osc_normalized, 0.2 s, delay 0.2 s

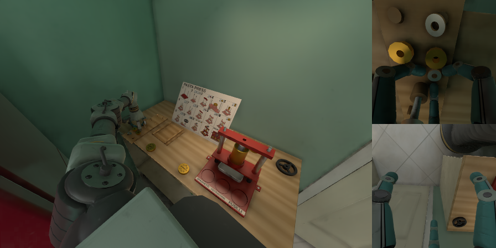R 399 -288 191, 0 0 -100, 37 93 0, 142, tips 0 -82 147, 71 41 147, -71 41 147. L 342 761 9, 0 0 -100, -64 77 0, 34, tips 0 25 132, 22 -12 132, -22 -13 132. Base. Head 44 39. Camera 86 60 595, 56 53 -64, 69 -72 0

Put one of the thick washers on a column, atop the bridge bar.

[0.000, 0.000, 0.000, 0.000, 0.000, 0.000, -1.00, 0.000, 0.000, 0.000, 0.000, 0.000, 0.000, 0.000, 0.000, 0.000, 0.000, 0.000, 0.000, 0.000, 0.000, 0.000, 0.73, 0.000, -0.005, -0.008, -0.015, 0.007, -0.013, 0.014, 0.013, -0.013, 0.000, 0.000, 0.000, 0.000, 0.000]
